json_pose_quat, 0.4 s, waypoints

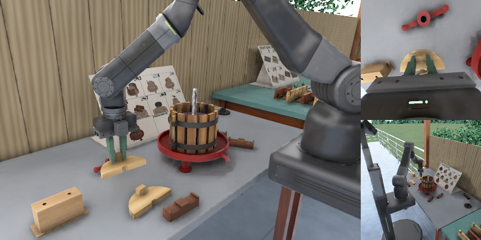R 499 390 85, 0 0 -100, -10 -99 0, 24. Base. Camera -105 741 440, 67 -67 -34, -70 -71 2
{"arm": {"position": [0.499, 0.390, 0.085], "rotation": [0.001, -0.999, 0.050, -0.002], "gripper": 0.024}, "base": [0.000, 0.000, 0.000]}

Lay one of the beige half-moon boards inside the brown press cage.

{"arm": {"position": [0.519, 0.316, 0.215], "rotation": [0.001, -0.999, 0.037, 0.002], "gripper": 0.000}}
